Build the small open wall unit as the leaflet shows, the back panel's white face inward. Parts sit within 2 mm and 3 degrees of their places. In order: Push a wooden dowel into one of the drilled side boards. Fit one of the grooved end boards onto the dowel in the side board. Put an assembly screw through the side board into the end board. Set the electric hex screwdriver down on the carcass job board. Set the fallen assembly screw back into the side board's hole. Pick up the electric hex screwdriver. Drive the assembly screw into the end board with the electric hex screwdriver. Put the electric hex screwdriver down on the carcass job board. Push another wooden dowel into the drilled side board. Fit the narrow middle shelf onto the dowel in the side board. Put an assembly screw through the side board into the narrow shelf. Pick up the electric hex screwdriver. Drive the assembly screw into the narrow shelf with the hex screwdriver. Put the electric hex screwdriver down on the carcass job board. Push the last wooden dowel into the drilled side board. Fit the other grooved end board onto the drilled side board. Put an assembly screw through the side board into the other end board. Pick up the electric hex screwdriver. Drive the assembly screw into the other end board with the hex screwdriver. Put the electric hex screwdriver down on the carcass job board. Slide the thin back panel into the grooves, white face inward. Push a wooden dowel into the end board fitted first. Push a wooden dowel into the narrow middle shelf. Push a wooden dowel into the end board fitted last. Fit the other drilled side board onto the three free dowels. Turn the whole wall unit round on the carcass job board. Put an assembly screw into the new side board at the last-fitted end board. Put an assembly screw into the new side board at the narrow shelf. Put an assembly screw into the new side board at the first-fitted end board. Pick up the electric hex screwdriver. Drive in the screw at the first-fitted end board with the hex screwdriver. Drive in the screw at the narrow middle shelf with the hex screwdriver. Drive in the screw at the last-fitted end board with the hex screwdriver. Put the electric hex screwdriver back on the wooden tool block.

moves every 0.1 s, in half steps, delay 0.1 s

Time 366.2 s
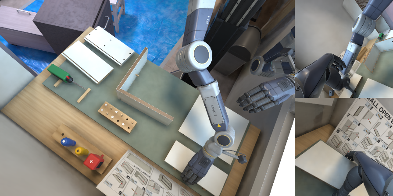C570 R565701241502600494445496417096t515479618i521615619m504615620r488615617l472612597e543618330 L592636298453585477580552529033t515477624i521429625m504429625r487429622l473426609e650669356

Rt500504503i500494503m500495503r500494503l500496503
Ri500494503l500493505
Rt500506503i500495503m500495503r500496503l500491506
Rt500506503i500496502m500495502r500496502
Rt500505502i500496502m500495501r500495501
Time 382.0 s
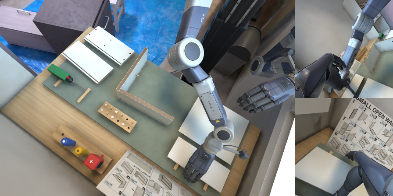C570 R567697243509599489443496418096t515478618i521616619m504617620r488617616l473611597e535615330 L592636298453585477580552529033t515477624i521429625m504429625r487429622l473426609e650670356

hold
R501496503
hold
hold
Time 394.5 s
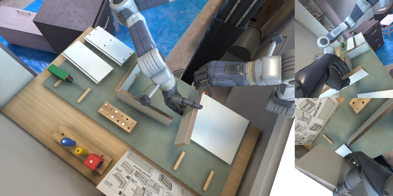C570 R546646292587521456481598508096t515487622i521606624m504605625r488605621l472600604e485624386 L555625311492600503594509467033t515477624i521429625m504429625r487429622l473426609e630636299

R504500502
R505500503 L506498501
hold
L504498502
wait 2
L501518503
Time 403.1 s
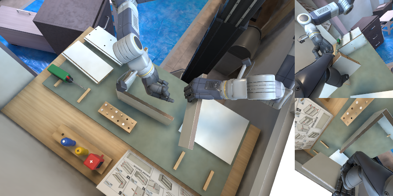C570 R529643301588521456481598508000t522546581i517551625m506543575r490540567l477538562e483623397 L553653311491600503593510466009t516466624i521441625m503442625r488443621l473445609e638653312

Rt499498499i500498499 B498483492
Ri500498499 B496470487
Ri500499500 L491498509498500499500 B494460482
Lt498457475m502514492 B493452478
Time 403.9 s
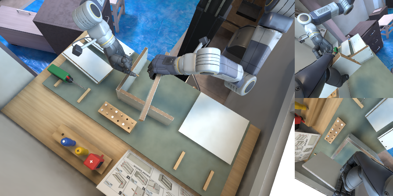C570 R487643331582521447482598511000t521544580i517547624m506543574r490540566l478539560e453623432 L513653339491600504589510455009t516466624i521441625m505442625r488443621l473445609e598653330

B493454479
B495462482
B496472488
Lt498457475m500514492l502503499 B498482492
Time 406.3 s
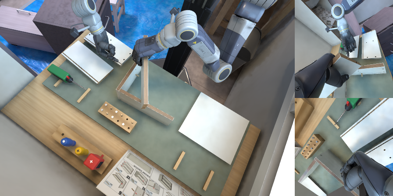C570 R475671358579538452457590502000t521544580i517547624m506543574r490540566l478539560e448633462 L504652349496600498600504497009t516466624i521441625m505442625r488443621l474445609e582657344

R544582512495488522500e514522494 L521508491494464495500
R541578508498492517500e510520485 L521506491494464495500
R538568502498494512500e509522478 L521508491494464495500
R526552498500496509500 L521508491494464495500
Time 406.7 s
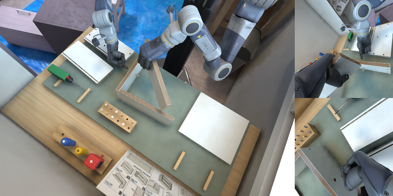C570 R485691359576549457444582494000t521544580i517547624m506543574r490540566l478539560e453640463 L510654345501600494596501528009t516466624i521441625m505442625r488443621l474445609e584660348

R517534498 L521508491496464495500
R507516499 L521506491496464495500
R501506503 L520508492494464495500
L517514493494466495500
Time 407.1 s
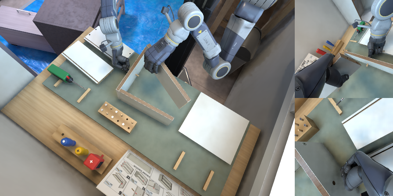C570 R488695358576550458442582494000t521544580i517547624m506543574r490540566l478539560e454642461 L515655343505600493586499551009t515466624i521441625m505442625r488443621l474445609e584661350

L514524494494466495500
L508548497496468495500
L499572502496470495500
L495586506496472495500
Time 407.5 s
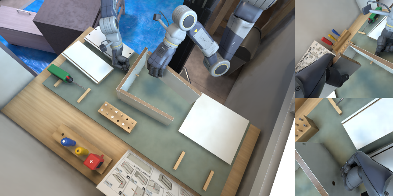C570 R488695359575550458442581494000t521544580i517547624m506543574r490540566l478539560e454642461 L518666341511599492568498573009t515466624i521441625m505442625r488443621l474445609e587665358

L490592511496476495500
L490584511497484496500
L491572509496490498500
L493558505
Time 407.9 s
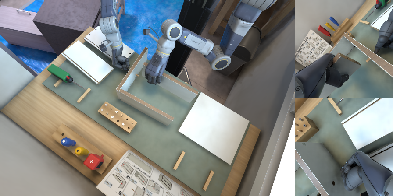C570 R488695359575550458442581494000t521544580i517547624m506543574r490540566l478539560e454642461 L516685342514599492557499582009t515466624i521441625m505442625r488443621l474445609e593668368

L493546505
L495532506
L495520504
hold
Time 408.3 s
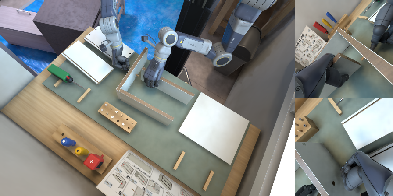C570 R488695359575550458442581494000t521544580i517547624m506543574r490540566l478539560e454642461 L516693343514599492557499582009t515466624i521441625m505442625r488443621l474445609e596669372

hold
L498500504499500497500
hold
hold
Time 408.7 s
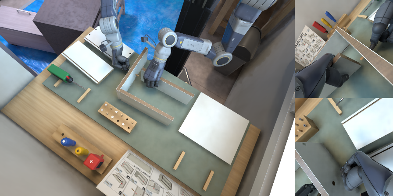C570 R488695359575550458442581494000t521544580i517547624m506543574r490540566l478539560e454642461 L516693343514599492557498582009t515466624i521441625m505442625r488443621l473445609e595669372

Lt498458476l501503499
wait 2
R498502504 L495498504
R495504504 L491500504
R493504505
L495500504
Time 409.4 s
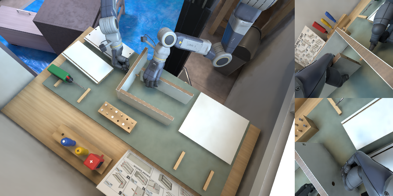C570 R487695359575550458442581494000t521544580i517547624m506543574r490540566l478539560e454642461 L515693343514599492557499582009t515466624i521441625m505442625r488443621l473445609e595669372

R498502504
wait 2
R501502503 L496500503
R502502501 L495502504
R504500500 L494504508501498498500e509500505
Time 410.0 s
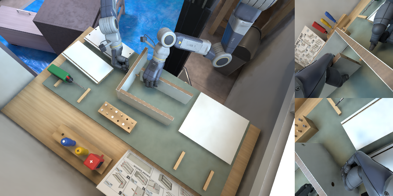C570 R487695359575550458442582494000t521544580i517547624m506543574r490540566l478539560e454642461 L515694343514599492557498582009t515466624i521441625m505442625r488443621l473445609e595669371

R507500499 L492504507e508500502
R507500499 L492502507e509502505
R504500500 L492502507e510502507
Le511502510
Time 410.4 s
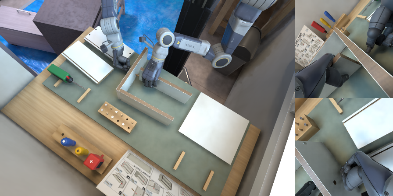C570 R489695358575550458442581494000t521544580i517547624m506543574r490540566l478539560e454642460 L513695344514599493556498583009t515466624i521441625m505442625r488443621l473445609e594668369

hold
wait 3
R501502503 L495498504
L493498505r500502500l502504498
R501502503 L492498507
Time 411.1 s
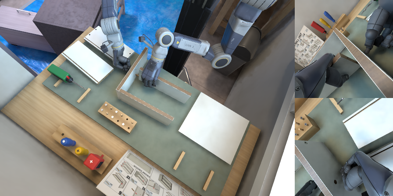C570 R489695358575550458442581494000t521544580i517547624m506543574r490540566l478539560e454642460 L513695344514599493556498583009t516466624i521441625m505442625r488443621l473446609e593668369

L489500508
L486500509r500503499l502502499
R499502502 L485500510
R504502502 L484500514
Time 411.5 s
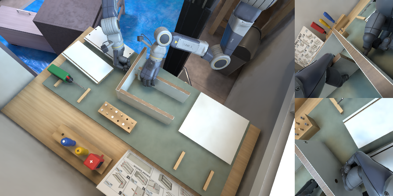C570 R489695358575551458442581494000t521544580i517547624m506543574r490540566l478539560e454642460 L511694345515599493556498583009t515466624i521442625m505442625r488443622l473445608e592667367

R509502500 L480498517
R514502499i500501500 L476498519
R518502496 L474500523
R523504494i500502501 L472500524t510455473i499525488m500511494r501507497l500499500
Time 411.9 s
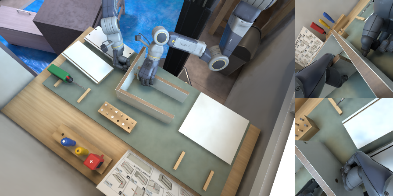C570 R489695358574552457441581495000t521544580i517547624m506543574r490540566l478539560e454642460 L509695346516598492555498584010t509467624i520442625m505443625r488443622l473445609e588666364

R528502494i500501500 L471498525
R531502492i500502501 L469498529
R537504490i500502501 L465500531
R541506487 L463500532
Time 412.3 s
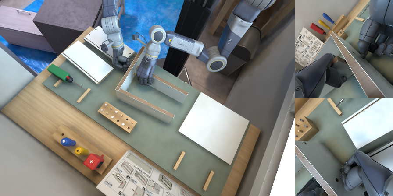C570 R488694358573553457440580496000t521544580i517549625m506543574r490540566l478539560e454642461 L506694347516598492554498584010t504467623i521442625m504442625r488442622l472442609e585665362

R545506488i500499500 L464500533
R548506487 L471498530
R549508485 L474498527
L484494517e510502498
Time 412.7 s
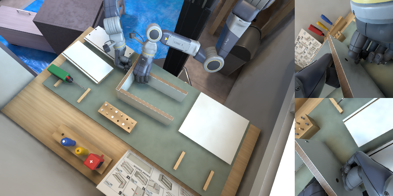C570 R491695357573553457440580496000t521544580i517550625m506543574r490540566l478539560e454643459 L504695349516598493554497584010t505467623i521442626m504442625r488443622l473443609e582665361

L489494512e516504499
R527504492i500498499 L499494506e526508507
R518504496 L509494500e535512516
R504504500497496496500 L514494496e537512520
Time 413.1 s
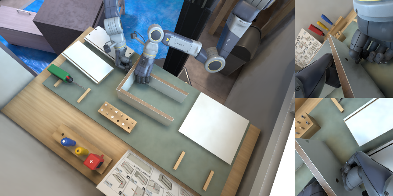C570 R492695357574552457441581495000t521544580i517549625m506543574r490540566l478539560e454643459 L505695349515599493555498583010t506467623i521442626m504442625r488443622l473443609e584665361

R490502506 L513494493e535510519
R482502509i500501500 L508496497e527508517
R485502508 Le521506511
R490502506
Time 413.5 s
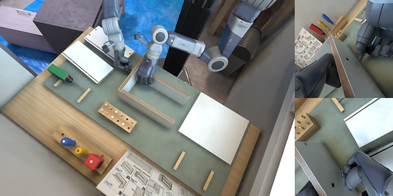C570 R490695357576550458442582494000t521544580i518546624m506543574r490540566l478539560e454643460 L508695347515599493556498583010t507467623i522442626m504442625r488442622l473443609e588666364

hold
hold
hold
hold
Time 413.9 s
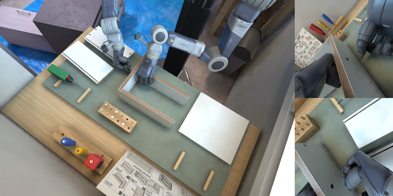C570 R489695358576550458442581494000t521544580i518546624m506543574r490540566l478539560e454643460 L508695347515599493556497583010t507467623i522442626m504442625r488442622l473443609e588666364

L496498503499500502500t507475491i498513495m500506498r500504499
Lt500499500i500501500m500501500r500501500l500499500
Lt500501500i500499500m500499500r500498500l500498500
Lt501502500i501497500m500497500r500497500l500497500
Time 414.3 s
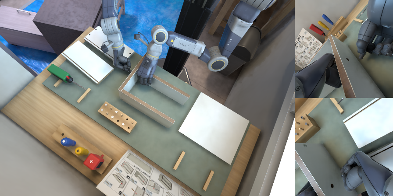C570 R489695358576550458442581494000t521544580i518546624m506543574r490540566l478539560e454643460 L508695347514599493556498583013t506469624i521441626m504441625r488442622l474442609e588666364

L498500504t500502499i500496499m500496499r500496500l500496500
Lt502506500i500493500m500492500r500492500l500491500
Lt505505500m500495500l499492500
R499502502 Lt506502501l499494500
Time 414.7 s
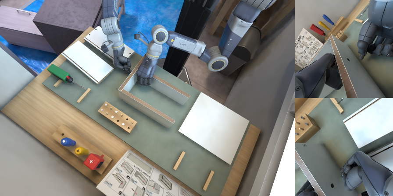C570 R490695358576550458442581494000t521544580i518546624m506543574r490540566l478539560e454643460 L508694347514599492556498583026t509474624i522434626m504434625r488434622l473433609e588666364

Lt505499501i499499500
hold
Lt502499500
hold
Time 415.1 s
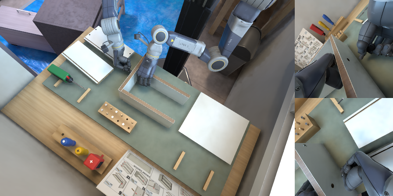C570 R490695358576550458442581494000t521544580i518546624m506543574r490540566l478539560e454643460 L508694347514599493556498583025t514474624i521433626m504434625r488433622l473431609e588666364

hold
hold
hold
L499504502
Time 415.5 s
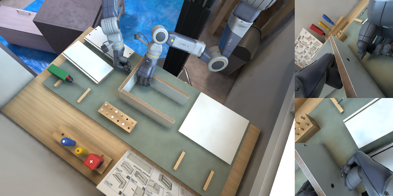C570 R490695358576550458442581494000t521544580i518546624m506543574r490540566l478539560e454643460 L508694347514599493556498583025t514473624i521433626m504434625r488433622l473431609e588666364

hold
L498502504
hold
hold
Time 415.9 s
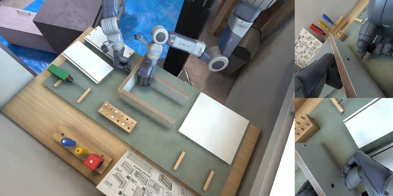C570 R490695358576550458442581494000t521544580i518546624m506543574r490540566l478539560e454643460 L508695347514599493556498583025t514473624i521433626m504434625r488433622l473431609e588667364

L502502501
L506502497
L512500495501500498500
L515500492
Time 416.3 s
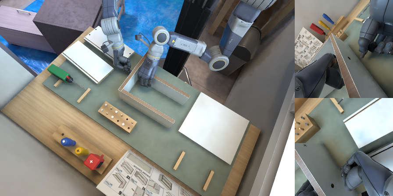C570 R490695358576550458442581494000t521544580i518546624m506543574r490540566l478539560e454643460 L510695346514599493556498583025t514473624i521433626m504434625r488433622l473431609e590667365

L514502491
L509502496
hold
hold
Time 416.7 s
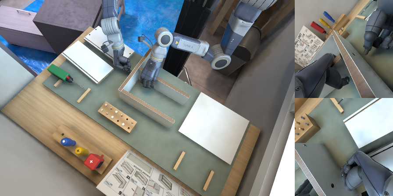C570 R490695358576550458442581494000t521544580i518546624m506543574r490540566l478539560e454643460 L512695344515599493556497583025t514473624i521433626m504434625r488433622l473431609e592668368

hold
Lt501495500i500506499m500504500r499506499l500505500
hold
Li500506500m500504500r500506500
Lt500496500i500504500m500505500r500505500l500504500
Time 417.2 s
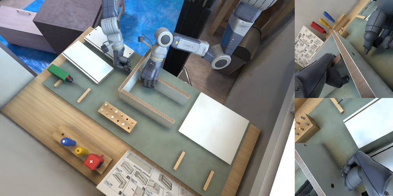C570 R490695358576550458442581494000t521544580i518546624m506543574r490540566l478539560e454643460 L512695344515599493556497583016t515469624i521439625m504438625r487439622l473436609e593668368

Lt500496500i500504500r500505500l500504500
Lt500501500i500501500m500505500r500506500l500504500
Lt501491497i500505498m500502499r500502499l500505500
Lt503470488i499515494m501506497r501505498
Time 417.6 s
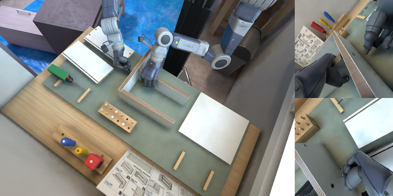C570 R490695358576550458442581494000t521544580i518546624m506543574r490540566l478539560e454643460 L512695344515599493556498583013t515469624i521441625m504441625r487443622l473441609e592668368

Lt506455475i499523489m501511494r501507497
Lt507452470i499526487m501513493
Li499527487m501514493r501508497l500502499
Lt507453470
hold
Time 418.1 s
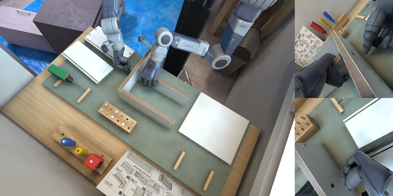C570 R490695358576550458442581494000t521544580i518546624m506543574r490540566l478539560e454643460 L513695344515599493557497582009t516466624i521441625m505441625r487442622l473443609e593668368

Li498527486
hold
hold
R504502502500502500500
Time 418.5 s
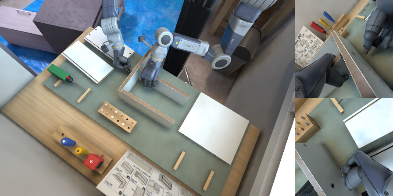C570 R490695358576550458442581494000t521544580i518546624m506543574r490540566l478539560e454643460 L513695344515599493557497582009t516466624i521441625m505442625r487442622l473443608e593668368

R508502502500504500500
R513502500500504500500
R513500500498504499500 L494502503
R513502500498504499500 L490502506
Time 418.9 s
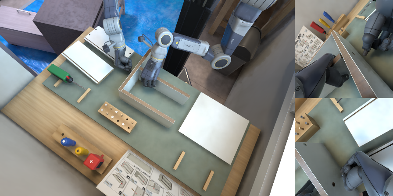C570 R492695357574550456442581495000t521544580i518546624m506543574r490540566l478539560e455644460 L512695344515599493557497582009t516466624i521441625m505442625r487442622l473443608e592668368

R511502501500504500500 L488500510r501509496l501501500
R509502500e498504478 L486500513
R512502499 L482500518
R515502497 L478500520
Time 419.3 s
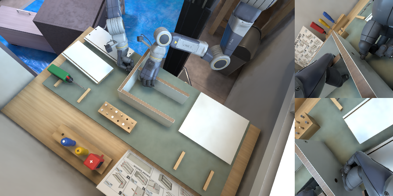C570 R493695357573551454442581497000t521544580i518546624m506543574r490540566l478539560e455644460 L511695345515599493556497583009t515466624i520441625m505442625r487443622l473443609e590667366

R521502495 L474500523r501508497l500501500
R526502493i499502501 L471500525
R531504492i499503501 L467500528
R534504491 L466500530
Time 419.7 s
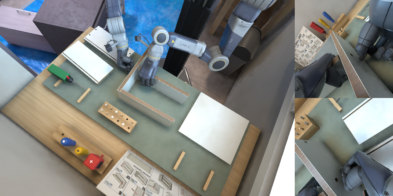C570 R493695357572552454441580498000t521544580i517547624m506543574r490540566l478539560e455644460 L510695346516598493555497584010t511466624i520441625m505441625r486442622l472443609e588666364

R537506490 L468498531
R538506488i500502501 L472498528
R541506487 L476498524
L482498522
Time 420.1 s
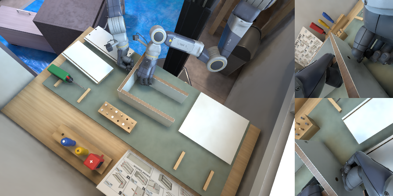C570 R493694357571553453440580499000t521544580i517550625m506543574r490540566l478539560e456644460 L508695347516598493554497584010t506466623i520441625m505441625r486442622l472442609e586666363

R535508489i500499499 L490498515
R529508493i500497499 L499498506
R521508495i500499499 L507498499
R510506498i501493498 L512498495e531508519
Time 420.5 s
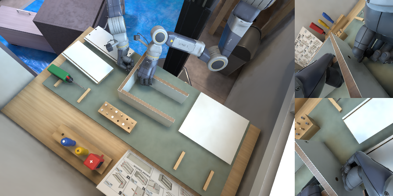C570 R494694357572551453441581498000t521544580i517551625m506543574r490540566l478539560e456645459 L509695346515599493555497583010t508466623i520441625m506442625r486442622l473443609e590667365

R501506503i501494498 L509498496
R492504507 L505498498498500499500
R489502508i500501500
Ri500501501
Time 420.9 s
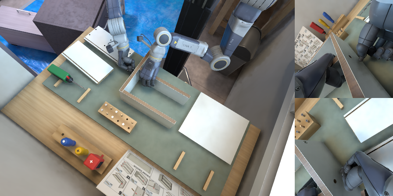C570 R494695357573550454442581497000t521544580i518545623m506543574r490540566l478539560e456645460 L511695345515599493556498583010t509466623i521441625m506442625r487442622l473443609e591667366

hold
Ri500502501
hold
Ri499502501
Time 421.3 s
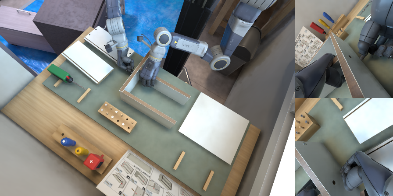C570 R494695357573550454442582497000t521544580i518547624m506543574r490540566l478539560e456645460 L511695345515599493556498583010t509466623i521441625m506442625r487442622l473443609e591667366

hold
R497498505 Lt512452470r502508497l499502500
R491490509
R482476513e486486497 L496500503
